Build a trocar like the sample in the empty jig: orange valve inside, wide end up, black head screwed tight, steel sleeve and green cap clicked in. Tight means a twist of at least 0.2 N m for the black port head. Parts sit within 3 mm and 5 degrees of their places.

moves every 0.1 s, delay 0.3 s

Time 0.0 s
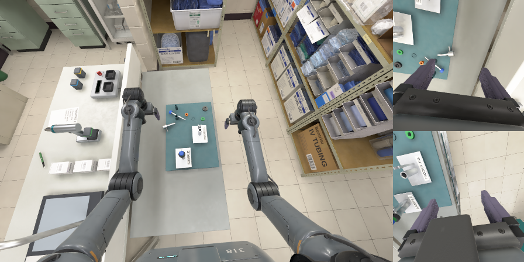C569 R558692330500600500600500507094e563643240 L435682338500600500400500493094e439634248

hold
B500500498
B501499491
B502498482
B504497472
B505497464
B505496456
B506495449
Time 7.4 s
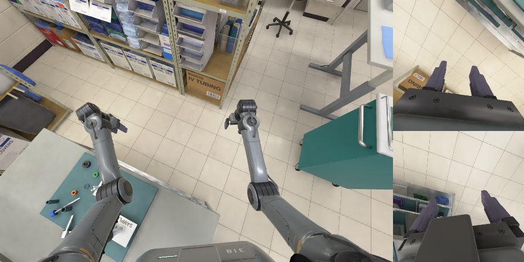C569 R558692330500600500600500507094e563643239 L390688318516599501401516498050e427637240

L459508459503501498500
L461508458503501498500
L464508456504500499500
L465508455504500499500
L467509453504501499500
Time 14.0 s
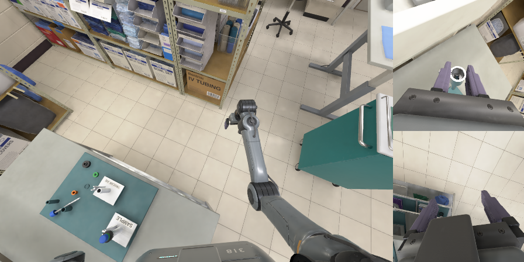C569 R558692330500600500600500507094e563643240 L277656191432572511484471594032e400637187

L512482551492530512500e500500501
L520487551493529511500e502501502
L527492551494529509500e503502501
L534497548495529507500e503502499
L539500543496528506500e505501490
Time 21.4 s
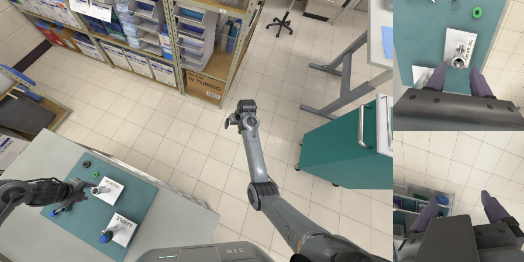C569 R558692330500600500600500507094e563643239 L376680243500600500541500591049e363588176

L500521500
L500519500
L501514500
L500508500
hold
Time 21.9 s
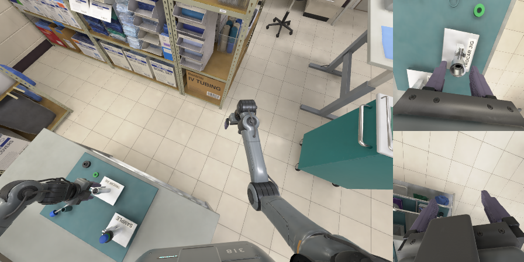C569 R558693330500600500600500507094e563643239 L376691244500600500541500591049e363589180

L500501500
L500500500500500500460
L500500500500500500460
L500500500500500500460
hold
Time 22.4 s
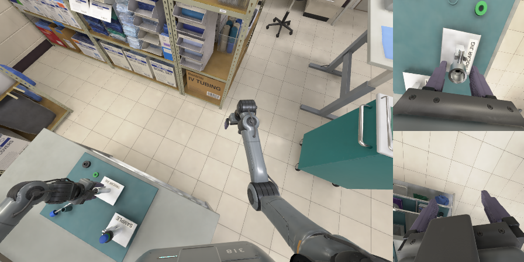C569 R558693330500600500600500507094e563643239 L376694244500600500541500591049e363589180

L500500500500500500460
L500500501500500500466
hold
hold
hold
hold
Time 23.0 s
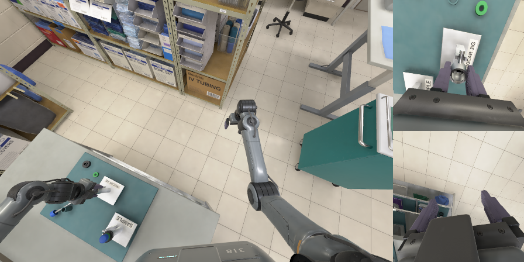C569 R558693330500600500600500507094e563643240 L376694244500600500541500591033e363589180

hold
L500502501
L500504500
L500508500
L500512500
L500514500
L501514500
hold
L501514500
hold
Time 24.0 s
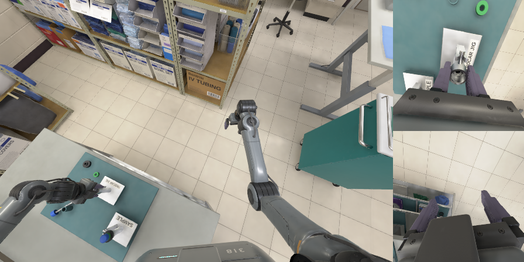C569 R557693330500600500600500507094e563643240 L376695244500600499541501591034e363590181

hold
L501510501
L501507501
L501503501
L501499501
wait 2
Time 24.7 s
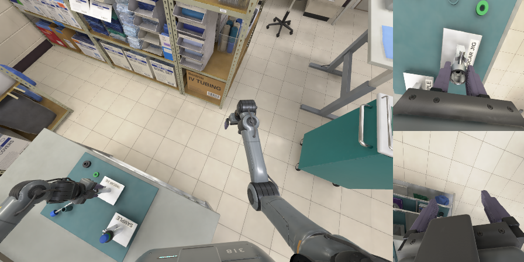C569 R558693330500600500600500507094e563643240 L376695243500600499541501591033e363590181

hold
L501499501501500500513
hold
hold
hold
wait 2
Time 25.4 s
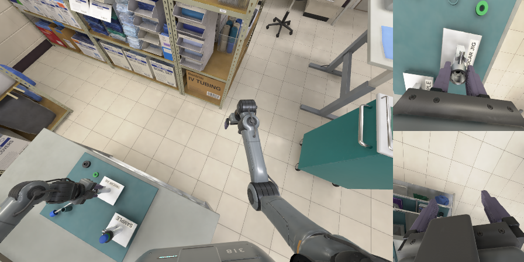C569 R558692330500600500600500507094e563643240 L376695243499600499541501591033e363590181

hold
hold
hold
L500494500
L499487500
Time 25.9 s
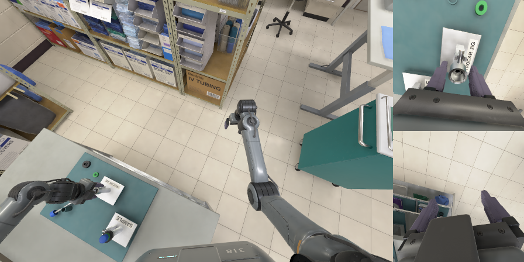C569 R558693330500600500600500507094e563643239 L376695244500600500541500591046e363590180

L497475499
L493465499500500500494
L481464499500504500500
L468470498500510500500
L457487497499518500500
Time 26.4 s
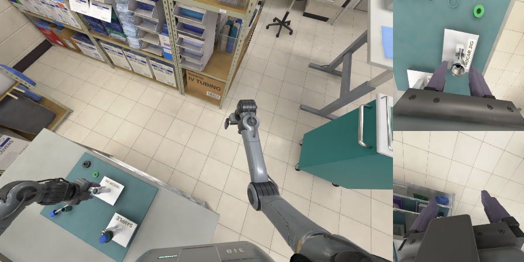C569 R558692330500600500600500507094e563643239 L375684244499600500541500591046e363586177

L450506497499524500500
L448521497500528500500
L451531497500529500500e496501514
L456536498500529500500e497508519
L462538499501528501500e496507524
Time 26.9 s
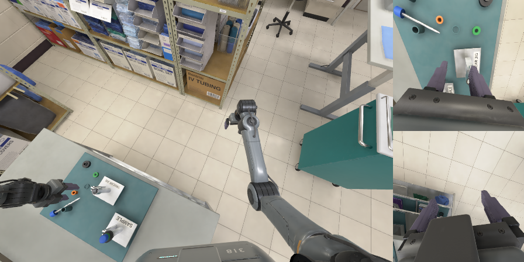C569 R558692330500600500600500507094e563643239 L351681242500600500571500570040e362584176

L469537498501525501500e496505525
L474535498501522501500e499512523
L478532499501519501500e505524517
L487527500500516501500e508528512
L494520500500512500500e507521509
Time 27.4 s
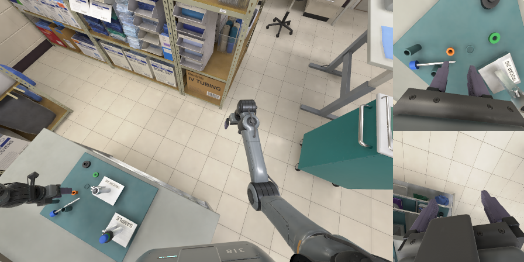C569 R558692330500600500600500507094e563643239 L331700241500600500596500527040e361588189

L497510500500506500500
hold
hold
hold
L500506499
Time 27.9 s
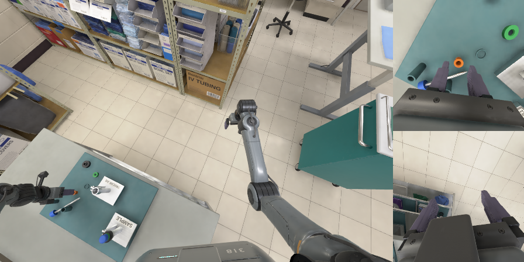C569 R558692330500600500600500507094e563643239 L327709241500600500600500509040e364597193

L501512499
L502518499
L501520499
L501516500
L500510500
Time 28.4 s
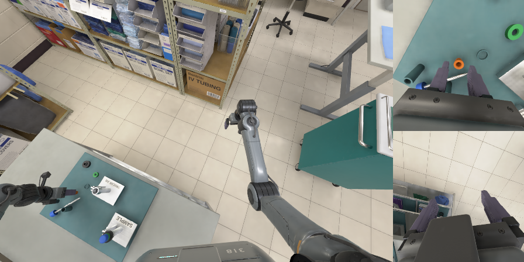C569 R558692330500600500600500507094e563643239 L327713241500600500600500509040e364599194

hold
L500501500
L500500500500500500479
hold
hold
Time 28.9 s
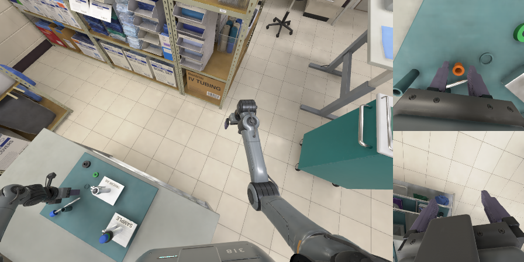C569 R558692330500600500600500507094e563643239 L327719240500600500600500510040e367604197

hold
hold
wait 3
L501494500
L502486500
L506473500
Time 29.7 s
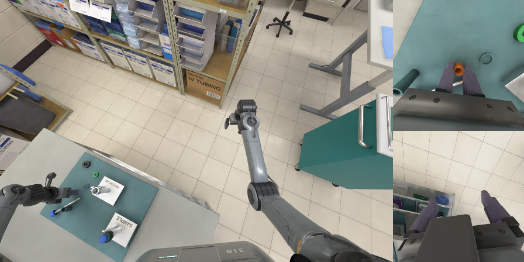C569 R558692330500600500600500507094e563643239 L327719240500600500600500510023e367604197

L513462501e487464479
L522460502e490466477
L528463502e496476476
L534465502e500484476
L541466503e503492476
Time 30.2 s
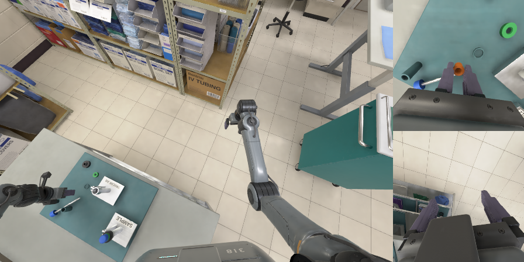C569 R558692330500600500600500507094e563643239 L331707241500600500600500510023e363594190

L547468503
L550472503
L550478503
L550486504
L542495503
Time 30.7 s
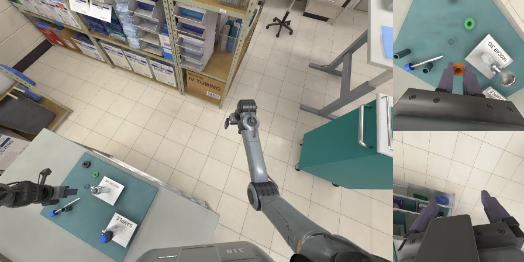C569 R558692330500600500600500507094e563643240 L354686242500600500600500509023e363586175

L528501502
L515502501
L505501501
hold
hold
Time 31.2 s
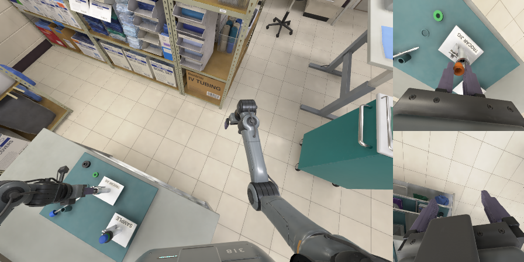C569 R558692330500600500600500507094e563643239 L376682243500600500600500510023e363587176

hold
L500502500
L500505500
L500507499
L500509499499500500500
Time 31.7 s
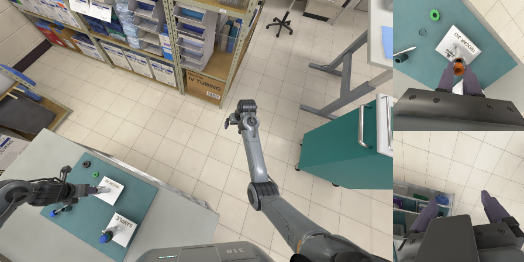C569 R558692330500600500600500507094e563643240 L376682244500600500600500510023e363587177

L501510500
L501509501
L500507500
L500504500
L500502499
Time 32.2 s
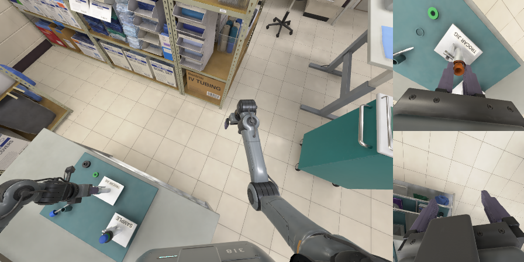C569 R558692330500600500600500507094e563643239 L376687243500600499600500510023e363587179

hold
L500500500
hold
L500500500500500500511
L500500500
hold
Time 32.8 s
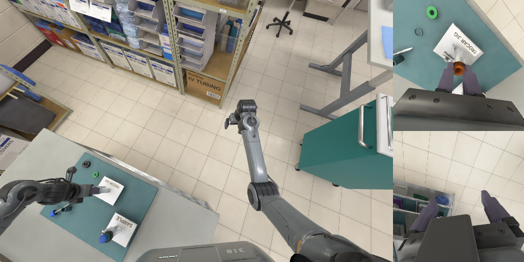C569 R558692330500600500600500507094e563643239 L376688243500600499600500510023e363587179

hold
hold
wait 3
L499497501501496500500
L497494503502491501525
L493493506503483501500
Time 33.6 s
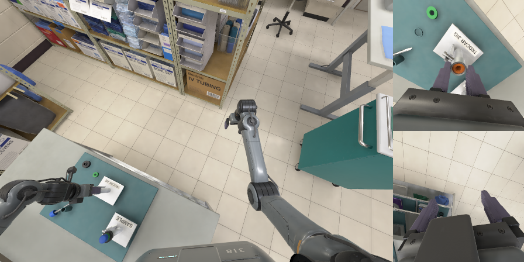C569 R558692330500600500600500507094e563643240 L376688243500600499600500510034e363587179

L488493510504475501500
L485495513505471500500
L483498514506468500500
L483501515506467500500
L483503515506468499500
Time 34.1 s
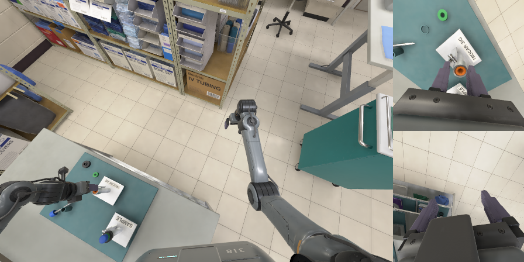C569 R558692330500600500600500507094e563643239 L372685247498600504592500540051e365591175

L483503515507468498500
L483504514507468498500
L483505515507468497500
L483505515507468496500
L483506514508468496500
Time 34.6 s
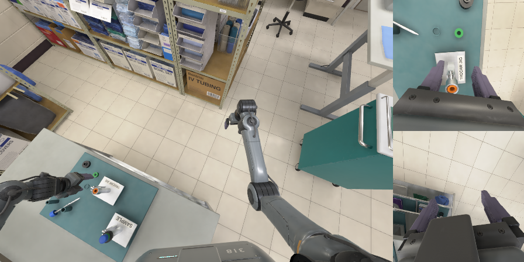C569 R558692330500600500600500507094e563643239 L364685254495599514556491582059e367596174

L483506515508468496500
L483507514508469495500
L483507515509469494500
L484507514509469493500
L484507514509469492500
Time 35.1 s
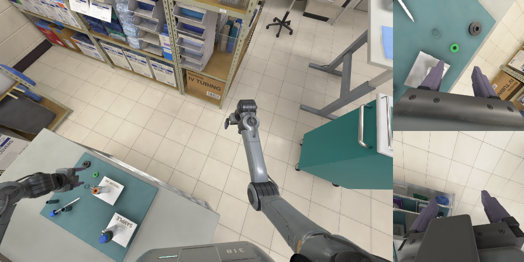C569 R558692330500600500600500507094e563643240 L353689264491597524490475596059e373608175

L484508514509469492500
L484509514509470492500
L484510514510470491500
L484511513510470490500
L485511513510470489500
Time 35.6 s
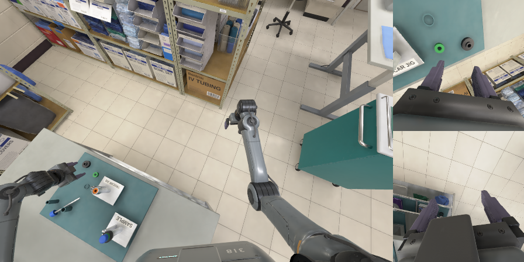C569 R558692330500600500600500507094e563643239 L344693271488593534434467567059e380619179

L485512513510471489500
L486513512510471489500
L488515511511471488500
L490516509511473488500
L492516507510476489500
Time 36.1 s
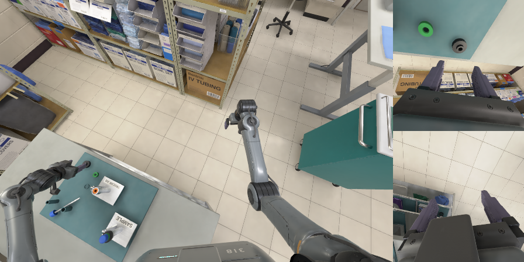C569 R558692330500600500600500507094e563643239 L336700279484589543404477513059e388629187

L494513504507482492500
L497509502504488495500
L499504501502494497500
L500501500
hold
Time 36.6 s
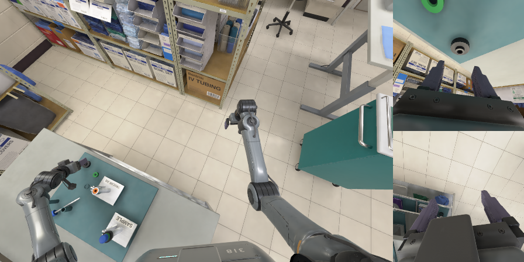C569 R558692330500600500600500507094e563643239 L331708283481584550405497470059e394634192

hold
L500504500
L501508500
L502514499
L501518499
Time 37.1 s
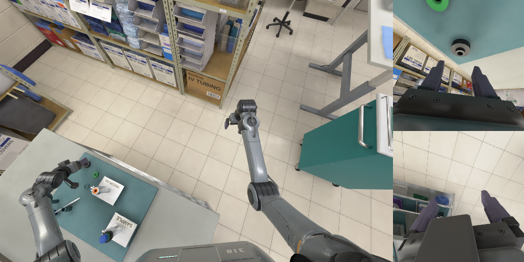C569 R558692330500600500600500507094e563643240 L331709283481584551407500465059e395635193

L501518499
L500515499
L500511499
L500507500
hold
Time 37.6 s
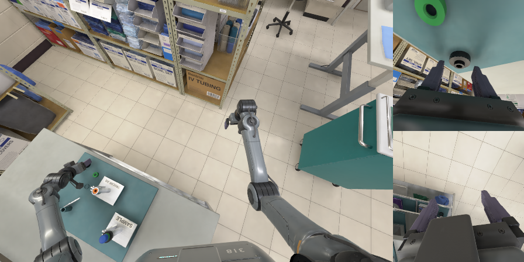C569 R558692330500600500600500507094e563643240 L332718282481584551406500465059e396635196

hold
L500500500500500500460
L500500500500500500460
L500500500500500500460
hold
L500500499500500500460
L500500500500500500490
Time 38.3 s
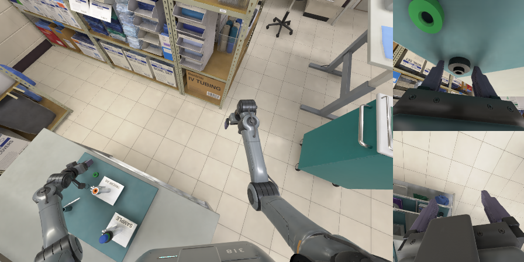C569 R558692330500600500600500507094e563643240 L332720283481584551406500465059e396635197

L500500500500500500490
L500500500500500500490
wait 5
L500495500
L502487498
L506475495e508503484
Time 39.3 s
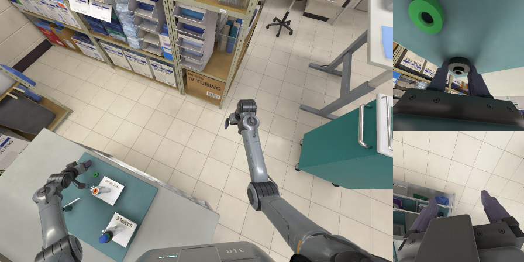C569 R558692330500600500600500507094e563643240 L332720282481584551406500465042e396635197

L511466491
L519461485
L525459480500501500500
L530463475500504500500
L534468473500508499500
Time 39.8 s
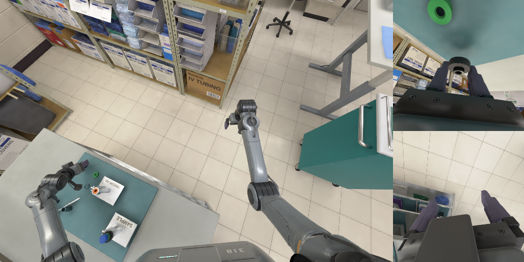C569 R558692330500600500600500507094e563643239 L334710280481584551407500464042e399637190

L537472471499513499500
L539475470499517499500
L540479468500518499500
L541483467500519499500e502479460
L540490469500519499500e501476460
